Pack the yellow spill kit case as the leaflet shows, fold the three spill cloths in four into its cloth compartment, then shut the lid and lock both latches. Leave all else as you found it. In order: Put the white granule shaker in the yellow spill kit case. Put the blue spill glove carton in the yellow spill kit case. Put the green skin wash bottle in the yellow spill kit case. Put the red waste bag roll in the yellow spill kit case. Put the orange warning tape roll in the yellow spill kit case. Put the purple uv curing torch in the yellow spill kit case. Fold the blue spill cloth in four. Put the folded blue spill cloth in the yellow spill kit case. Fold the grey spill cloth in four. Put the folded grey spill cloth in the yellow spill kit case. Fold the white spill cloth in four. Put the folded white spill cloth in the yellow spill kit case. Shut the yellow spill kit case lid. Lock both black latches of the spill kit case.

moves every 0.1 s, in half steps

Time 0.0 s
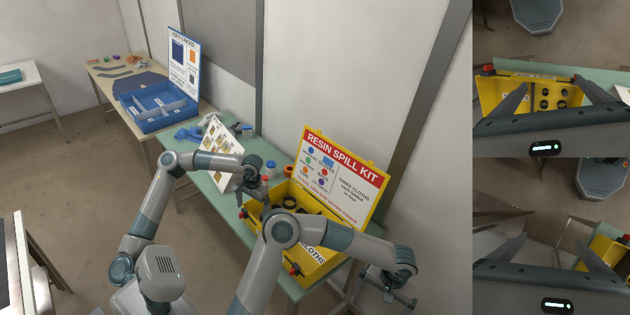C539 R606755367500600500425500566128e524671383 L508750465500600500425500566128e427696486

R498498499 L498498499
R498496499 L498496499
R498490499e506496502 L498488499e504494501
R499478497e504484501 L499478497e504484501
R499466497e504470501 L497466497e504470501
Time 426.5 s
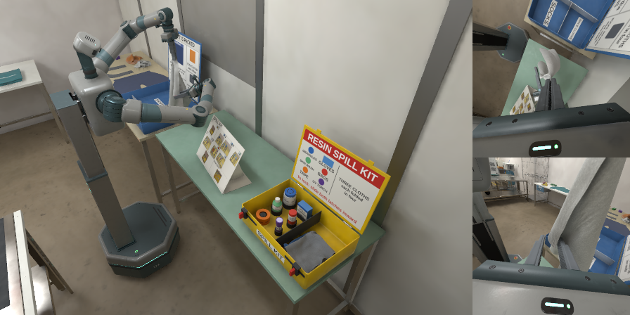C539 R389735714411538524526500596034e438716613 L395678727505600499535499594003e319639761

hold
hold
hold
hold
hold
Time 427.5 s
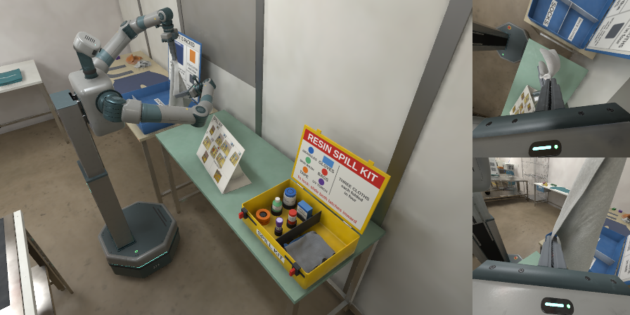C539 R389735714411538524526500596002e438716612 L395678727505600499535499594003e319639761

hold
hold
hold
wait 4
R498498495 L497498497500498500500e501496498
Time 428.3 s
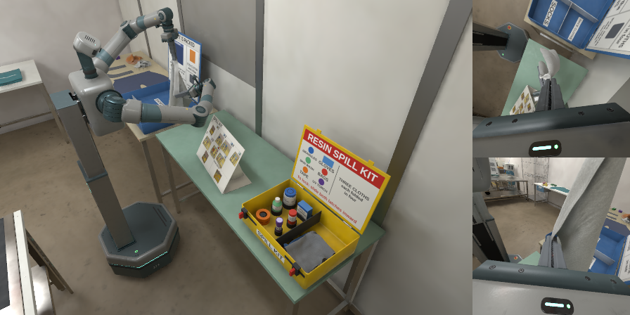C539 R389735714411538524526500596002e438716612 L395678727505600499535499594003e319639761

R499496491499502497500 L495500496500494500500
R501494485498504495500 L491502495500486500500
R502492482496506492500 L489506494499478502500
R505490474495510490500e520478467 L486508491497468501500
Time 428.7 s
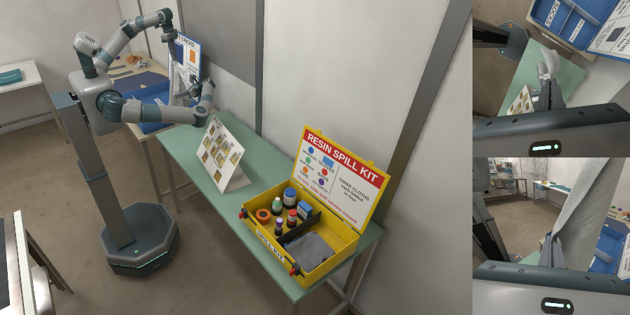C539 R389735712412540526528501596002e439715610 L394678727505600499529499596003e318638762

R506490470496512488500e523472459 L484512490497462501500
R507488467494514485500 L481514489497456501500
R506486464494514485500 L481514489497454501500
R506486464493514485500 L479514488497452501500
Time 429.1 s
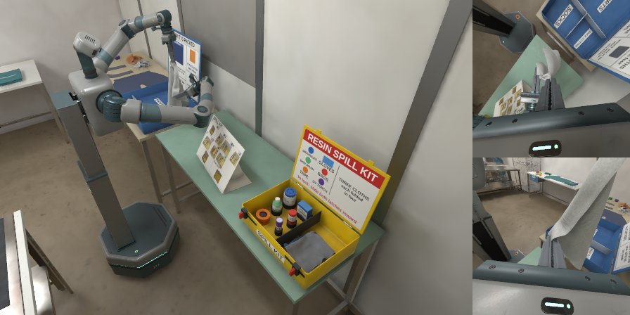C539 R390733707417547530535501594002e443710602 L392681725504600499506501600003e316638763

R509486463493514485500 L481514489497452503500
R509486463493514485500 L481514489497452503500e486496504
R509486463493514485500 L481516489497452503500
R509486463492514487500 L480516491497452501500
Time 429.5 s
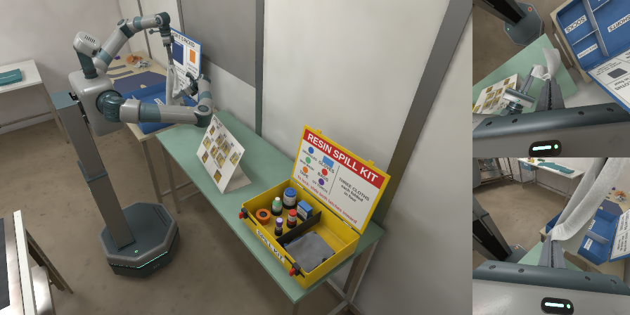C539 R392731702425556535543502590002e446704593 L389684724503600498479503598003e313637763

R509484463492514487500 L478514490497454501500
R508486465493514485500 L478514490496454501500
R506484464493514485500 L479514488497454501500
R506486464493514485500 L481516489497452501500
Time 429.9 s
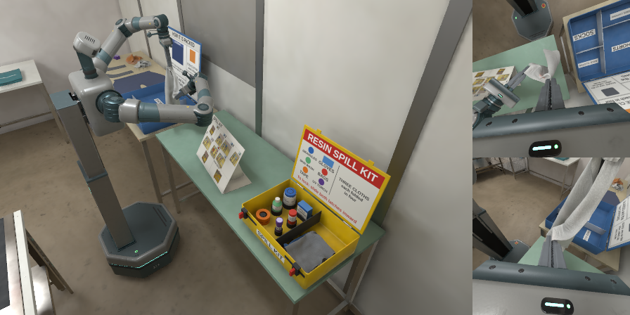C539 R394729696433563538550502586002e449698586 L386686722503600497454504589003e310637764

R506482464493514485500 L481516489497452503500e489494502
R506482464493514485500 L481516489497452503500
R505482466493514485500 L481514489495452502500
R504482465491514484500 L479516488497452501500
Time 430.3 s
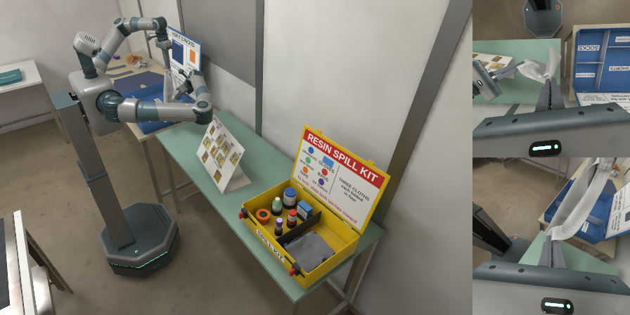C539 R395727690442570540557500582002e450691580 L383689721503600496431504573003e308636765

R504480465489512483500 L479518488497452501500
R502478463486512485500 L477520486497452501500
R503478461482512483500 L476522485497452501500
R503476461482512483500 L474524485497452501500e487494502
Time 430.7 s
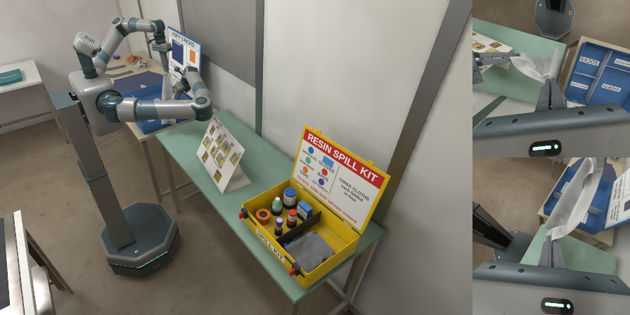C539 R396724684451578539563501578002e450683577 L380693719503600496414505551003e305635766

R502474463481512483500 L474524485499454502500
R500474462482512483500 L474524483499454502500
R499474461481512483500 L474524483499452502500
R500474462481512483500 L474524483497452501500
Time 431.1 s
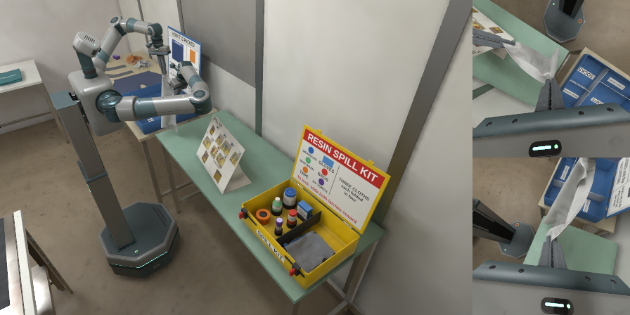C539 R396720678462586534569502573002e450673576 L376697716503600496404504526003e303634766

R499470461481510483500 L474524483497452501500
R498470463482510483500e493438508 L474524483497452503500e490494499
R496470463482510483500 L474526485499452504500
R498470463482512483500 L474524483499452504500
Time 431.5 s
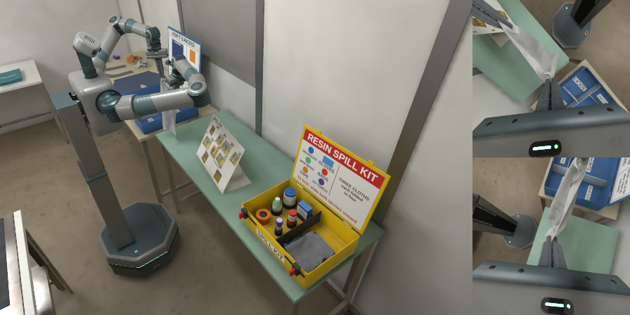C539 R397715672472592526573502568002e449663577 L372702714503600496400503499003e301633766

R499470461481512483500 L472524482499452502500
R499470461481512483500 L474524483497452501500
R499470461481512483500 L474526485497452501500
R498470463482512483500 L474526485499454502500
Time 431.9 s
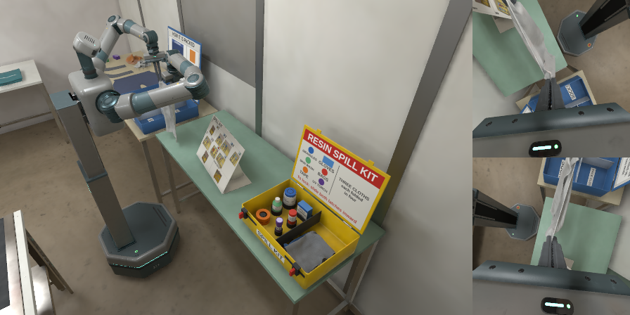C539 R397711666483597518578502563002e447654579 L368706711503600495404502471003e299632766

R500470464482510483500 L476524485499456502500e495490496
R499472466484510484500 L477520486499460502500
R500476470487508487500 L481516487499466502500
R500482477491506490500 L484512492499476502500
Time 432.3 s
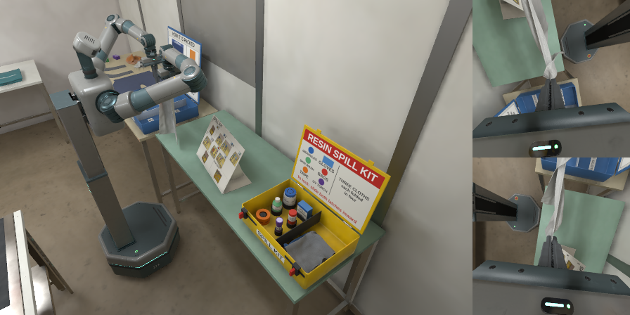C539 R397706661493599510581500558002e444646582 L365710709503600495414501450003e298630765

R499488485 L489508494499484502500
R499494491497502497500
hold
hold
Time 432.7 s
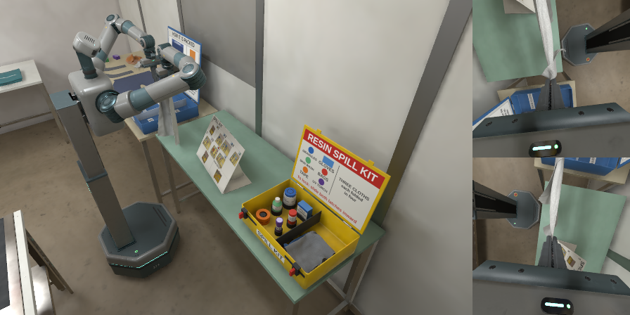C539 R397705660495600507582500557002e443644582 L364711708503600495417500444003e297630765

hold
hold
hold
hold
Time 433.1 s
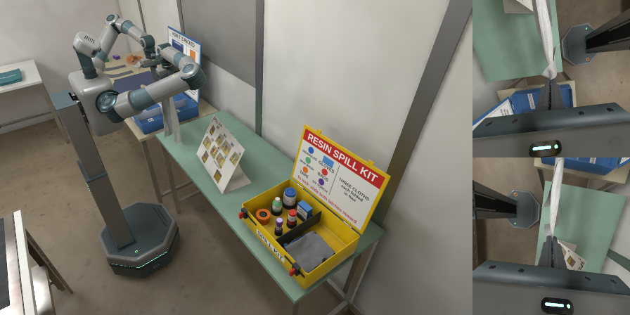C539 R397705659495600507582500557002e443644582 L364711708503600495417500444003e297630765

hold
hold
hold
hold
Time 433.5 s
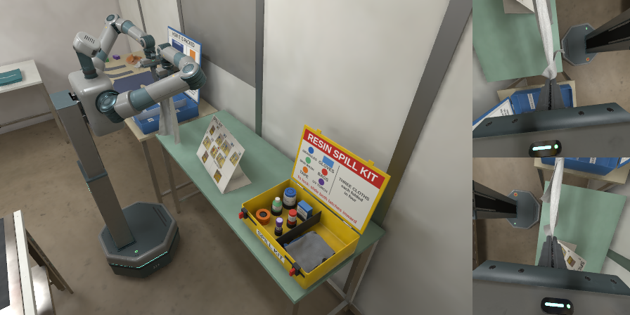C539 R397705660495600507582500557002e443644582 L364711708503600495417500444003e297630765

hold
hold
hold
hold
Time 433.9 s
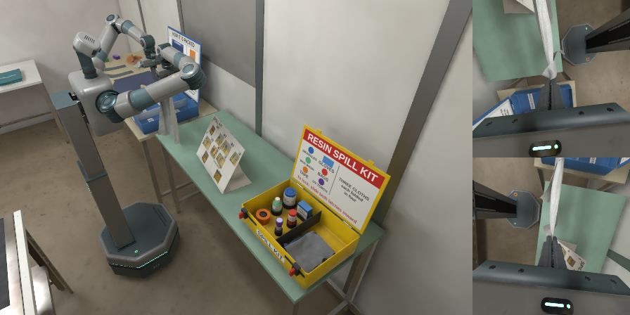C539 R397705660495600507582500557002e443644582 L364711708503600495417500444003e297630765

hold
hold
hold
hold
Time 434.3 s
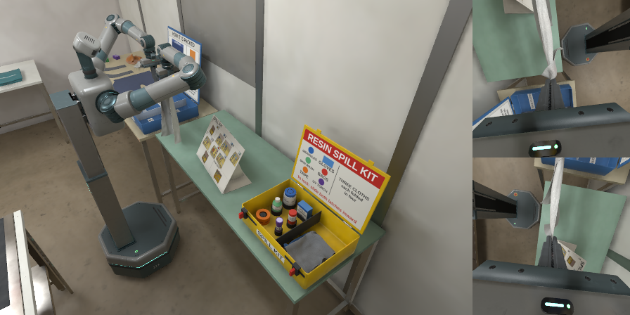C539 R397705660495600507582500557002e443644582 L364711708503600495417500444003e297630765

hold
hold
hold
hold
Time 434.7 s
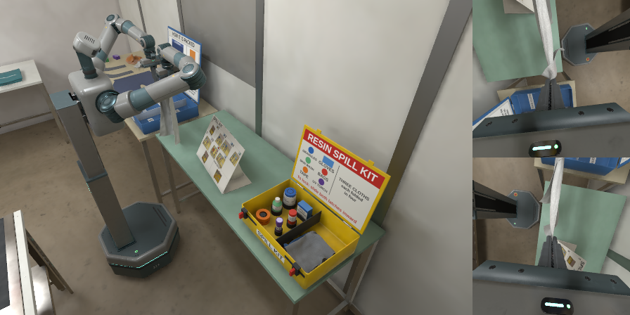C539 R397705660495600507582500557002e443644582 L364711708503600495417500444003e297630765

hold
hold
hold
hold
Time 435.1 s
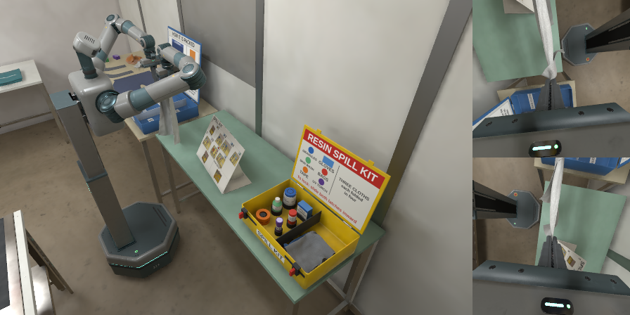C539 R397705660495600507582500557002e443644582 L364711708503600495417500444003e297630765

hold
hold
hold
hold
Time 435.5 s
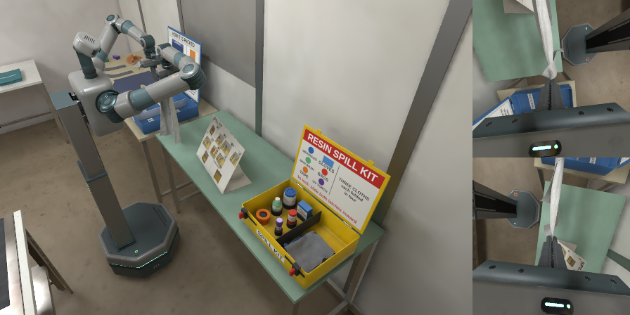C539 R397705660495600507582500557002e443644582 L364711708503600495417500444003e297630765

hold
hold
hold
hold
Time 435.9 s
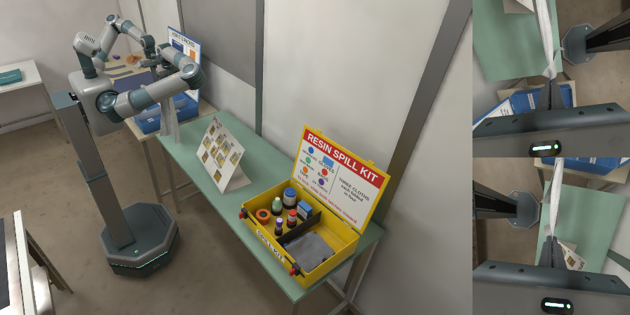C539 R397705660495600507582500557002e443644582 L364711708503600495417500444003e297630765

hold
hold
hold
hold
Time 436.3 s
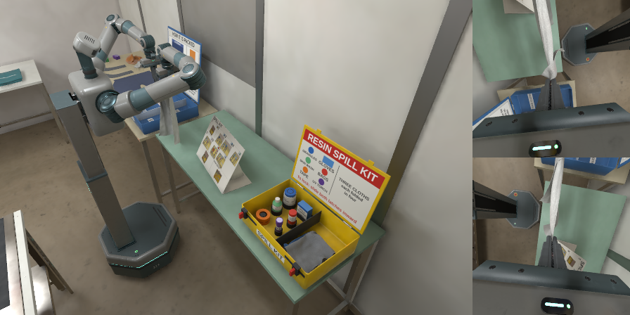C539 R397705660495600507582500557002e443644582 L364711708503600495417500444003e297630765

hold
hold
hold
hold
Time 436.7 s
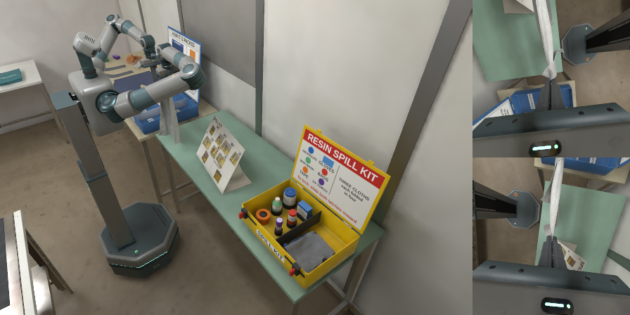C539 R397705660495600507582500557002e443644582 L364711708503600495417500444003e297630765

hold
hold
hold
hold
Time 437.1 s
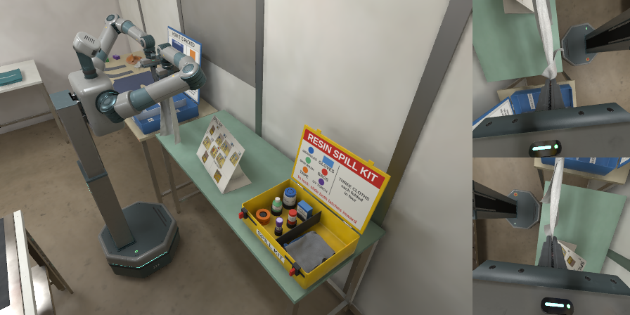C539 R397705660495600507582500557002e443644582 L364711708503600495417500444003e297630765

hold
hold
R500494500 L501502498499500497500
R503490503 L505506498495498496500
R508482507498500499500 L512516496490498492500
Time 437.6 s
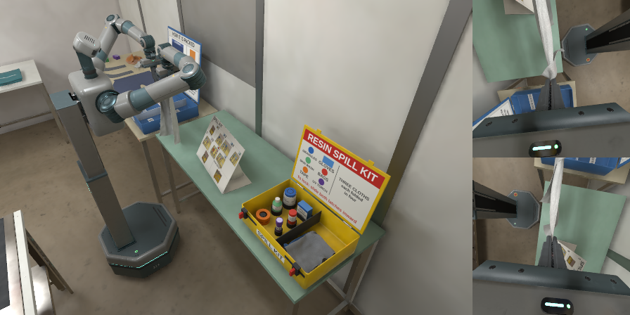C539 R397705660495600507582500557002e443644582 L364711708504600494417500444003e297631766

R513476513496500499500 L521522495483498488500
R517468519 L530530493477498481500
R519462524495502496500 L537534492471496479500
R522458527 L539538490470496477500
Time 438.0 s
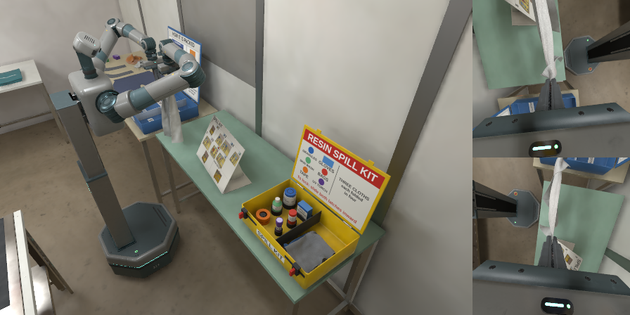C539 R400700663496600505582500557002e442642585 L369716707512598483418500443003e294639770

R522456527495502496500 L543538487470496477500
R521460526497500497500 L544536483470496477500e478566528
R519462524498500495500 L548534478470496477500
R521468520 L549532475470498477500
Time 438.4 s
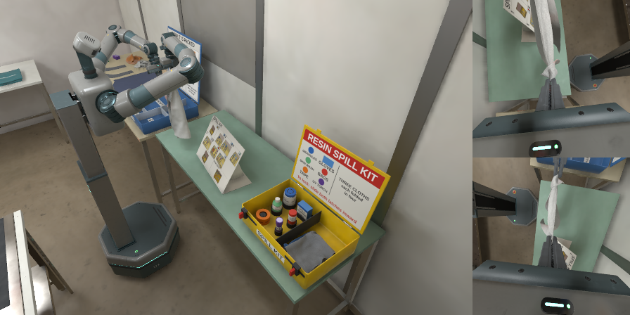C539 R404694667498600503583500556002e441638589 L376722705525591467420500441003e290650775

R519470517500500494500 L548530470471500479500
R518474517 L548528466473500480500
R518474517502500494500e490484516 L550526465473500480500
R517474519502500494500e490484516 L550526465474500478500
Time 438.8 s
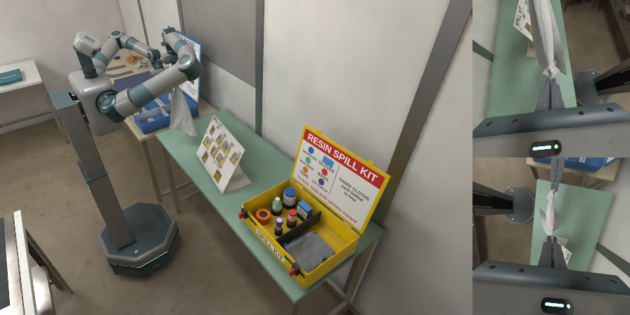C539 R407689671500600503583498556002e439636592 L384727700535581453420500441003e291660778

R517474519e490484516 L550524465474500478500
R514476515499500496500 L543522466475500481500
R513480513499500496500 L538518471478500484500
R510484508 L529514478483500488500
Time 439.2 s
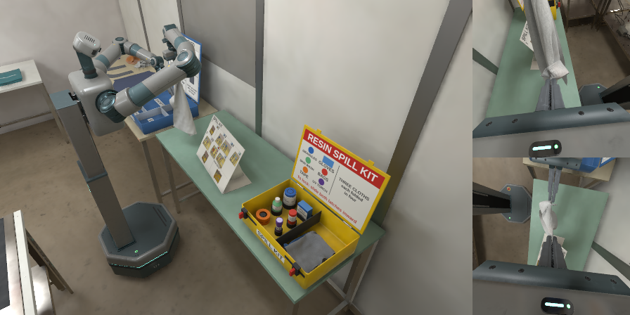C539 R410686674503600503582496557002e438633594 L392731695543569442419500441003e292671779

R507488505 L520510486490500492500
L510506491
R501494498
L499500496500500500495
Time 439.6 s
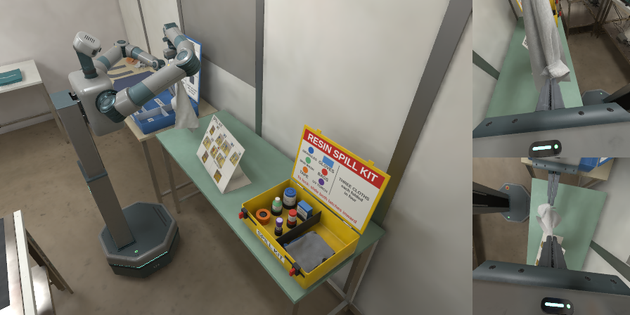C539 R411685675504600502582495557002e437633595 L395732694545565439419500441003e293675779

hold
hold
hold
hold
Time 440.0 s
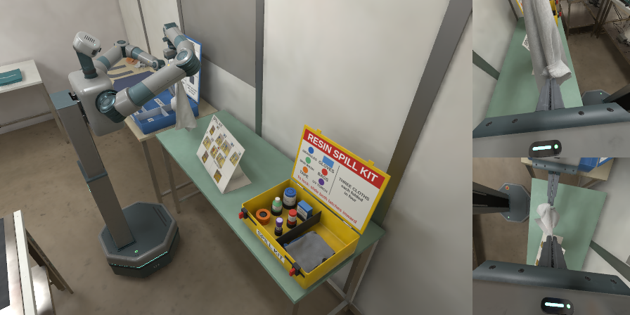C539 R411685675504600503582495557002e437633595 L395732694545565439419500441002e293675779

hold
hold
L498500495500498500540
L499500497500498500540
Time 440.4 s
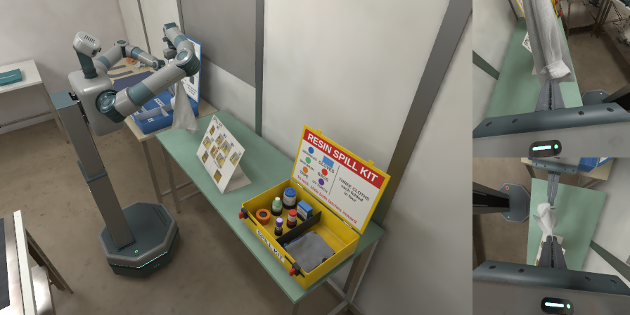C539 R411685675504600503582495557002e437633595 L395732694545565439420500441016e293675779

L499498497500500500528
L499498497
hold
hold
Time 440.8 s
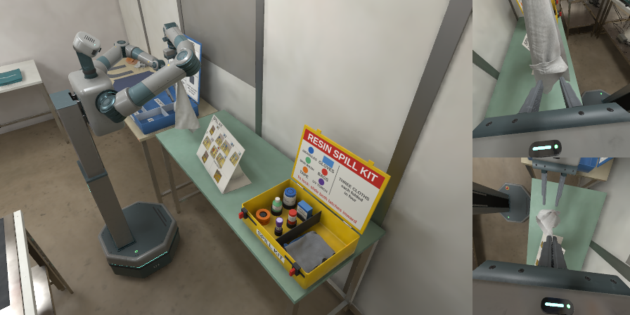C539 R411685675504600503582495557002e437633595 L395732694545565439420500441044e293675779

hold
hold
L499498496
L500498494
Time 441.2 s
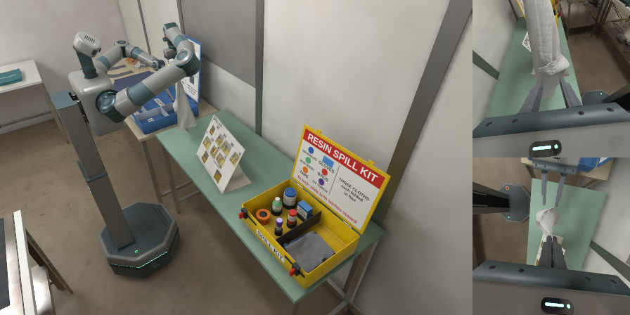C539 R411685675504600503582495557002e437633595 L395732694545565439420500441044e293675779

hold
L499498496
hold
hold
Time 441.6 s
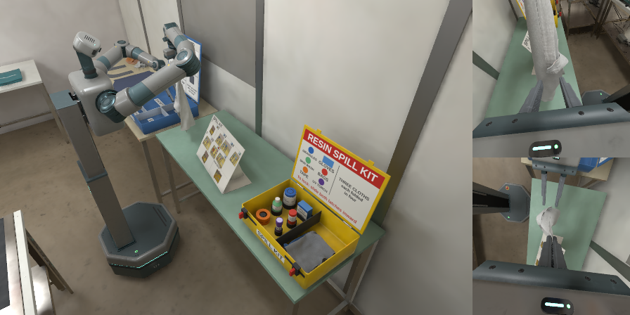C539 R411685675504600503582495557002e437633595 L395732693545565439420500441044e293675779

hold
hold
L497496503499500497500
L492496512497500497500
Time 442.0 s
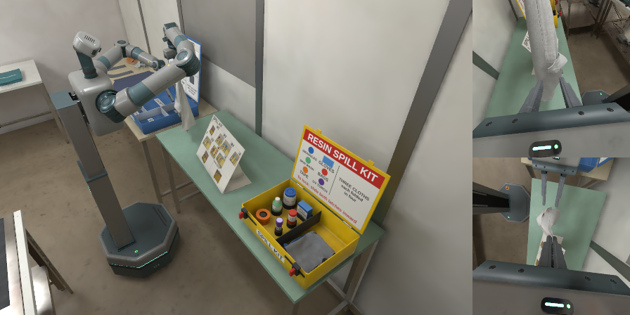C539 R411685675504600503582495557002e437633595 L395732693545564439420500441044e293675779

L485494526494500494500
L478492539489500490500
L472490550485500488500
L470490555483500488500
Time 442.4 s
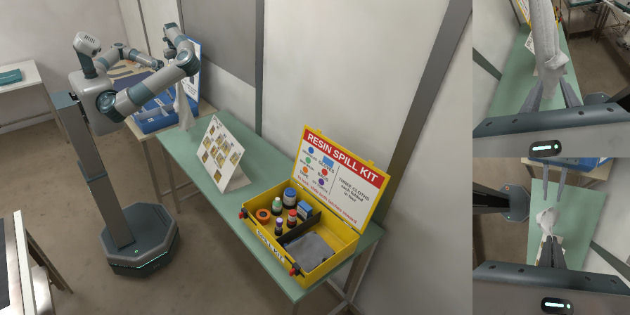C539 R411685675504600503582495557002e437633595 L392731699548559435420501441044e284681781

L470490555483500488500
L472490552483500488500
L478490539487500489500
L485492526490500492500
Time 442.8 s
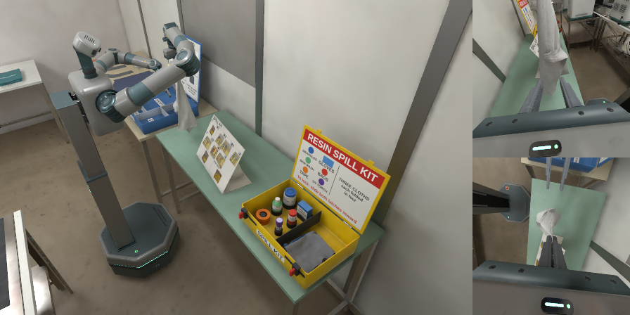C539 R411685675504600503582495557002e437633595 L388730708552549430420500440044e272689781

L492496512
L497498503
hold
hold
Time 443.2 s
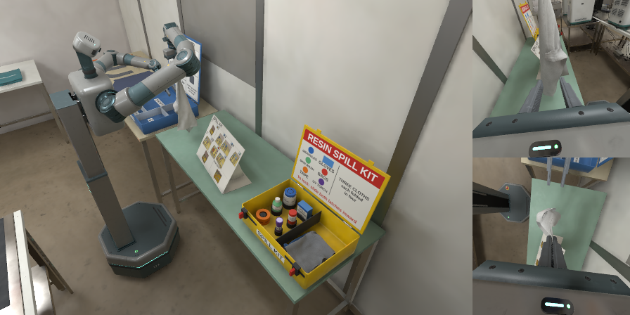C539 R411685675504600503582495557002e437633595 L387730710553547429420501441044e269691781

hold
hold
hold
hold
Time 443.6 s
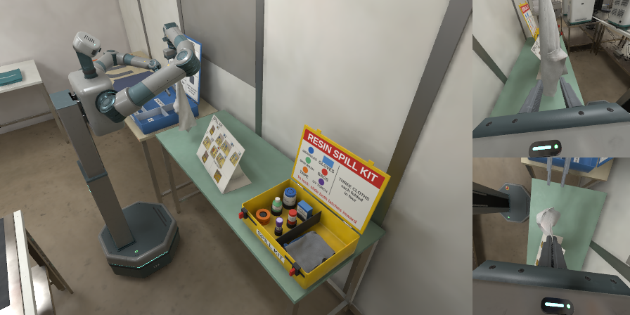C539 R411685675504600503582495557002e437633595 L387730710553547429420501441044e269691781

hold
hold
hold
hold
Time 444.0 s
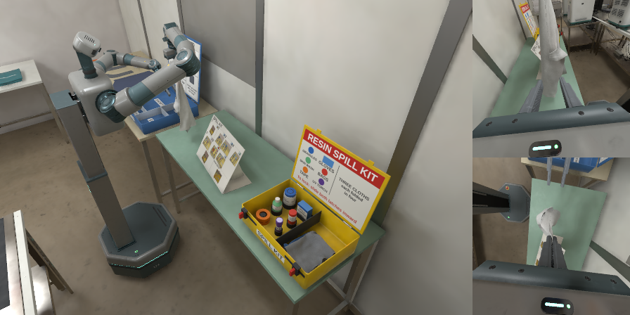C539 R411685675504600503582495557002e437633595 L387730710553547429420501440044e269691781

hold
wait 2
L499498497
L499498497500500500468
L501492492502498501500
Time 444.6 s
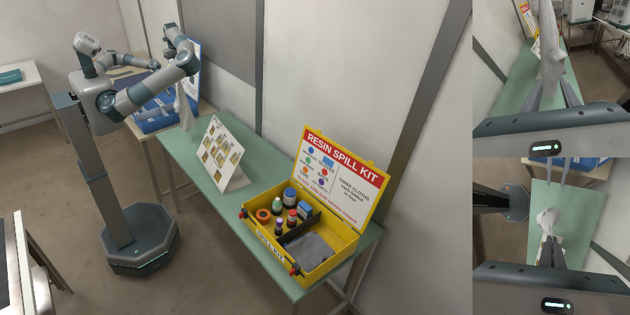C539 R411685675504600503582495557002e437633595 L387730710553547429420501441043e269691781

L503486486502496501500
L507470473505494504500e518462504
L511458463506490506500
L516446453508488507500
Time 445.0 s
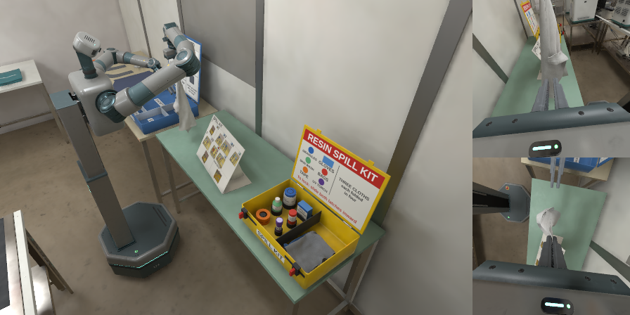C539 R411685675504600503582495557002e437633595 L388726708554549432421500438012e271686781

L518442449510488508500
L518440447510488508500
L518440447510486508500
L518452447506488506500
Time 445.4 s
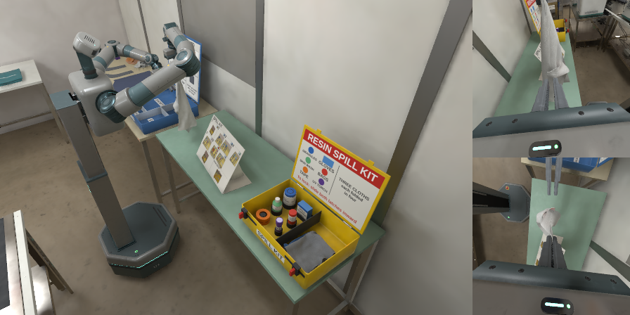C539 R411685675504600503582495557002e437633595 L391717700556555438426500433012e278673781

L520464448504492506500
L521482452
L523494453e555464489
L524502455e552474490
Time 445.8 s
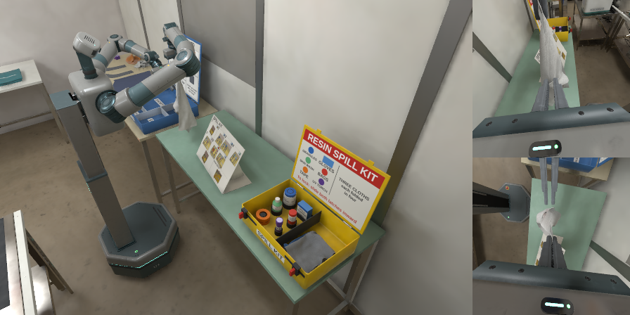C539 R411685675504600503582495557002e437633595 L395713692557558442429500430012e286664779

L521508457e553480489
L518516462e548494489
L513526469e538504494
L509534480
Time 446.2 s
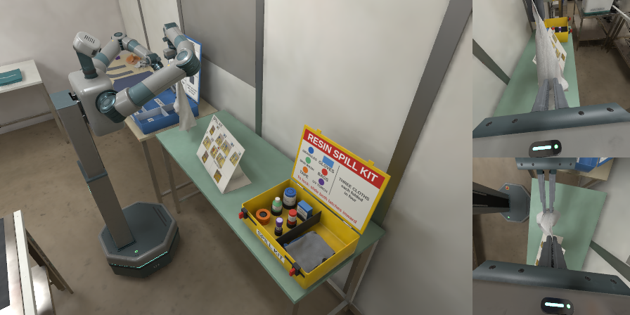C539 R411685675504600503582495557002e437633595 L398715686557558441428500430012e294661777

L503542491
L499544497
L496546499
L496546499
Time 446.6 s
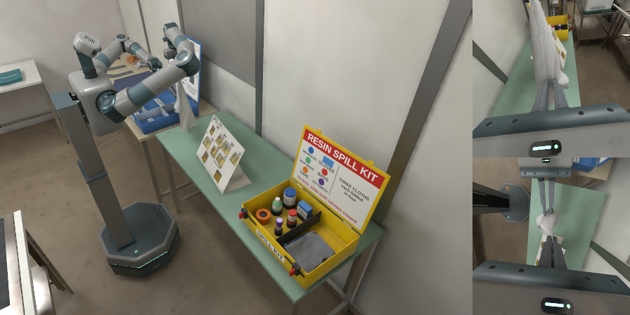C539 R411685675504600503582495557002e437633595 L399722685557558441428500430012e296665778

L496548499
L497546497
L497546497e508524503
L497546497
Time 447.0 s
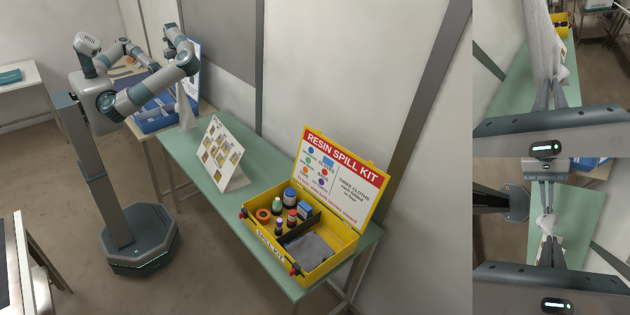C539 R411685675504600503582495557002e437633595 L398730685557557441428500430012e297670778

L496546499500498500524
L491544507501500498500
L487538519499502497500
L482524534497506497500e463518510
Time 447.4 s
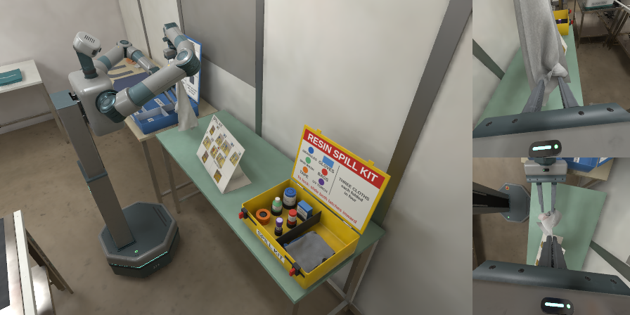C539 R411685675504600503582495557002e437633595 L398738687557557441428500430036e296675779

Re501500503 L478510545493510495500e445540513
L475500553494512494500e428566513
L470496557492512493500e418584510
L469494559493512491500e420582506
